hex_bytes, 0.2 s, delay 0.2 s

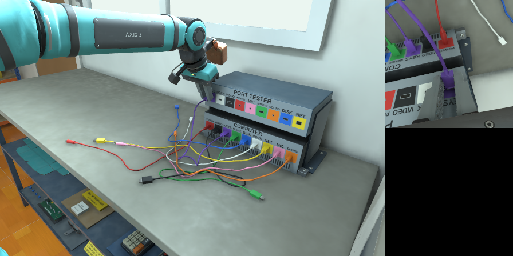R 51 292 792, 29 90 34, -76 0 65, 16. Base. Camera 465, 1 46 89, 100 -1 0

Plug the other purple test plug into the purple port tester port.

7D5800813800800800FFF800800800
